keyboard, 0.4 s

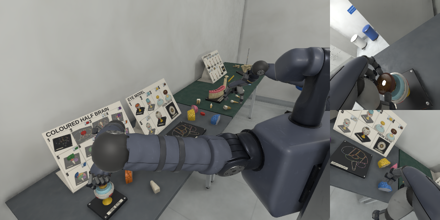R 363 468 977, 0 100 0, -68 0 73, 69, tips 15 5 124, 24 88 125, 6 89 125, -10 40 66, -21 40 59. L -269 604 545, 0 100 0, 47 0 88, 27, tips 17 -18 107, 16 -75 107, 6 -45 65, -10 -42 58, -22 -41 52. Base. Camera 730, -2 47 88, 100 4 0

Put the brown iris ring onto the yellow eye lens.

R> x1 L> f18 x15
